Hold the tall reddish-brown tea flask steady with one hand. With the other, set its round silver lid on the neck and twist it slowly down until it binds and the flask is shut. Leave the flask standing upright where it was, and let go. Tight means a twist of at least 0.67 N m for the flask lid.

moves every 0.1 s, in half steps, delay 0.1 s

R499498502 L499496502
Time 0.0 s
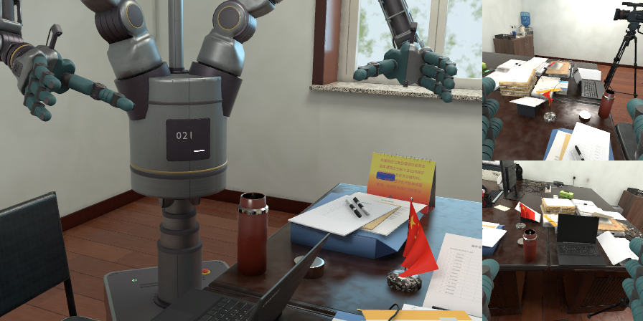C513 R414546585575532442444484419202t500381732i537616735m500616735r463616735e345414678 L614536641468516407405494532202t500620732i537383734m500383734r463383734e593426755

Li500497499r500497499
Li500483493r500483493
Li500472487r500472487
Li500463478r500463478
hold
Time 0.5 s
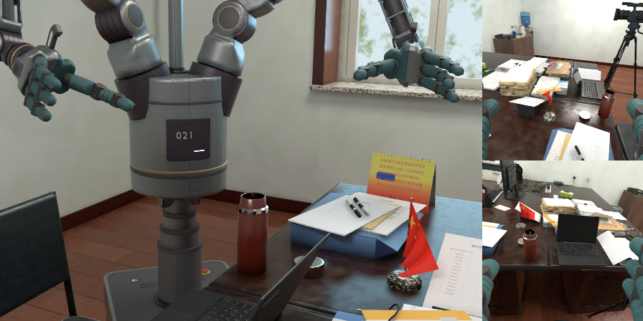C513 R414546585575532442444484419202t500381732i537616735m500616735r463616735e345414678 L614535641468516407405494532202t500620732i537362726m500383734r463362726e593426755

Li500480484r500480484
hold
Li500494495r500494495
Lt500499500m500501500
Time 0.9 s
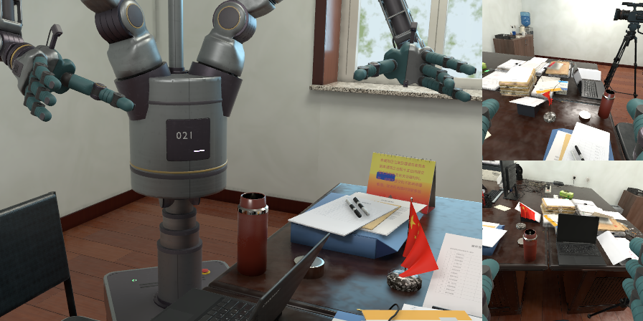C513 R414546585575532442444484419202t500381732i537616735m500616735r463616735e345414678 L614535641468516407405494532202t500620732i537337707m500383734r463337707e593426755

R502500501t500506500i500494500m500494500r500494500 L491498492501502498500t500494500m500506500
R508508503t500511500i500489500m500489500r500489500 L479502477503506495500t500488500m500512500
R521518501499500497500t500511500i500489500m500489500r500489500 L462506455509512489500t500489500m500512500
R531530500499502494500t500509499i500489499m500489499r500489499 L447510433514518485500t500490500m500511500
